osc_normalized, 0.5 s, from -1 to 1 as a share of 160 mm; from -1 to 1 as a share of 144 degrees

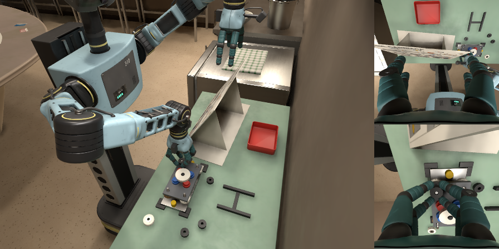R 387 -115 61, 0 0 -100, 100 -1 0, 8, tips 18 -12 131, 19 12 131, -19 12 131, -19 -12 131. L 491 88 401, 0 0 -100, 0 -100 0, 112, tips 19 66 131, 19 -66 131, -19 -66 131, -19 66 131. Base. Camera 637 -611 729, -30 68 -67, 93 37 -5

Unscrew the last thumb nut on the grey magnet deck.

[0.000, -0.003, 0.002, 0.000, 0.000, 0.320, 1.00, 0.000, 0.032, 0.000, 0.000, -0.043, -0.008, 0.000, -0.047, -0.009, 0.000, 0.044, -0.008, 0.000, 0.000, 0.000, 0.000, 0.000, 0.000, -1.00, 0.000, 0.000, 0.000, 0.000, 0.000, 0.000, 0.000, 0.000, 0.000, 0.000, 0.000, 0.000, 0.000, 0.000, 0.000]
